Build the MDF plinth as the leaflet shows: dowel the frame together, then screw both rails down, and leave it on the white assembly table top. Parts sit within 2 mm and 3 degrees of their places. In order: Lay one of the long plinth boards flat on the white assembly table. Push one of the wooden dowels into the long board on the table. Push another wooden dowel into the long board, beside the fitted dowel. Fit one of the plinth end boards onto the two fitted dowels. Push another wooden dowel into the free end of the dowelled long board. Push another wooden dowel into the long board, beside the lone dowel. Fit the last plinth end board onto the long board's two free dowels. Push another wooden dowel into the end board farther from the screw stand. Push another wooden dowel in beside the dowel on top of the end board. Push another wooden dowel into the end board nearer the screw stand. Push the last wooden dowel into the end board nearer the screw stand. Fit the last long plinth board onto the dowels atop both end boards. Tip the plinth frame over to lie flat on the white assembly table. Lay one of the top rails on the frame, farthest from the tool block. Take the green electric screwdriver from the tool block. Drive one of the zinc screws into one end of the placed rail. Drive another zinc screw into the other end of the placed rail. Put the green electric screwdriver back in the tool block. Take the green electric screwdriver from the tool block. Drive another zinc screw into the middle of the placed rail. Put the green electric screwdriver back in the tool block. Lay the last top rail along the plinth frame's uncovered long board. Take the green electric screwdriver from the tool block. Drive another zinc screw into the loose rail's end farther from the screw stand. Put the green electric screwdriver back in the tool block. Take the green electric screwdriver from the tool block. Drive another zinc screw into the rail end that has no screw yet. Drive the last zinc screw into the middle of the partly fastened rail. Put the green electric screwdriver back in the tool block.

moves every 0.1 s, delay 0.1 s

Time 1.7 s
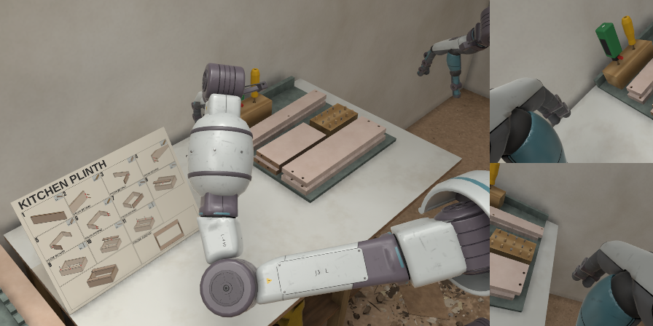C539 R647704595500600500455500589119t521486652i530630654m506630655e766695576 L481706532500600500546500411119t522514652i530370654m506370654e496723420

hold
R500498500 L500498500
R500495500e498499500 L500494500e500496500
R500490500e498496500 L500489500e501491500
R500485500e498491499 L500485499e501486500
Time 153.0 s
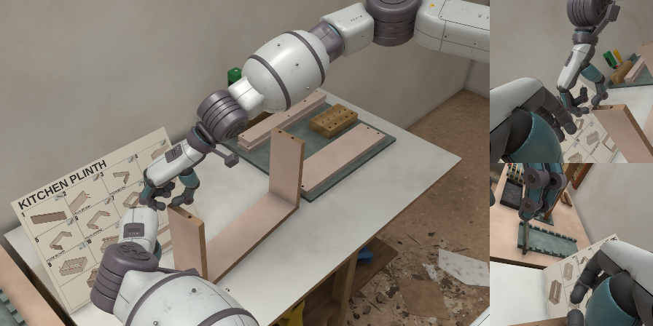C539 R460707461493600501403493475002t523543629i527576635m509554593e581620526 L456692418493592539515540409050t521477653i530406654m506407655e536632296

Rt502490511
Rt502489511
Rt502488512
Rt502488512
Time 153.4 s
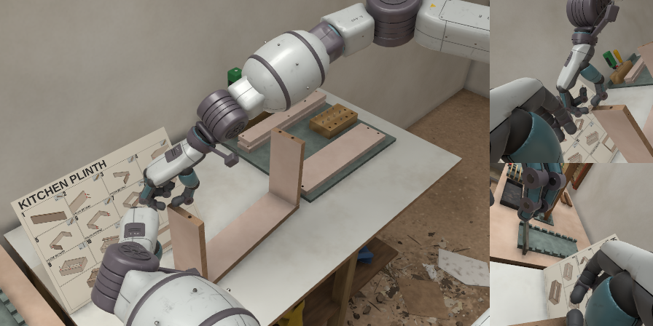C539 R460707461493600500403493475002t524543630i527576635m509554593e580620526 L456692418493592539515540409050t521477653i530406654m506407655e536632296

R497528501t502487512
R497532501t502486511
hold
Rt502485511
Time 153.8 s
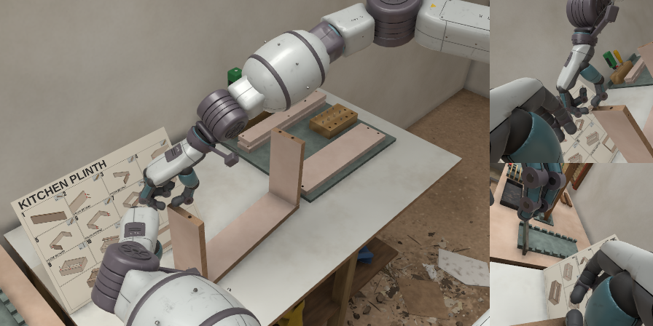C539 R460707461493600500403493475001t524543631i527576635m509554593e580621526 L456691417493592539515540409050t521477653i530406654m506407655e536632296

Rt502484512
hold
Rt503483512
R498524501e500506500
R498514500t503482512
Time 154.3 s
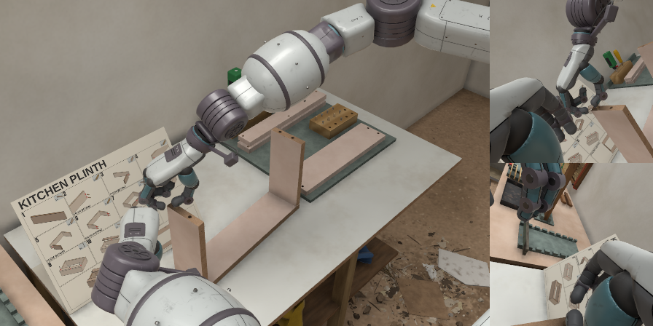C539 R460707461493600500403493475002t524543631i527576635m509554593e580621526 L456692417493592539515540409050t521477653i530406654m506407655e536632296

R499501499
R501489501t503483509
R509484514500502502500e511485515
R516484532500503502500t500495500e519483526
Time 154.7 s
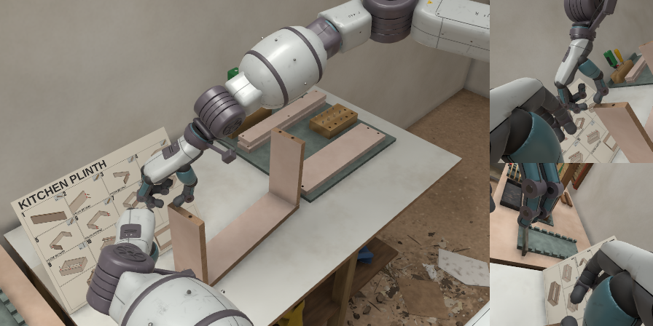C539 R459704461494600501403494475013t526532640i527576635m509554593e581618527 L454693418493592539515540409050t521477653i530406654m506407655e536632295

R521491544499503502500t498510493e525490533
R522504548499503500500t498514492e527499535
R520509549499502500500t498512493e527501534
R520511548499502500500e528503532
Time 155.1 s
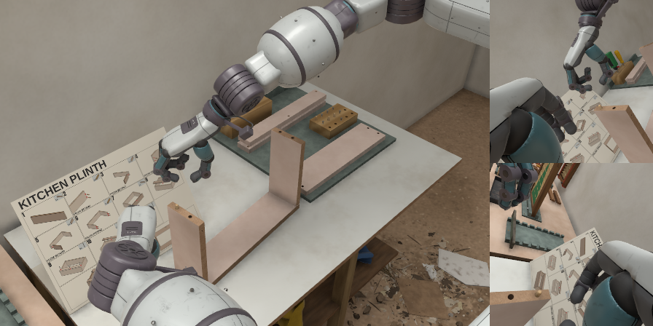C539 R468698478491600501403491479011t525534637i527576635m509554593e591612540 L455691418493592539515540410050t521477653i530406654m506407655e537631295

R521510548e529503530
R522509547499501499500e529503528
R523512548499502499500e528505527
R522511549e529504526
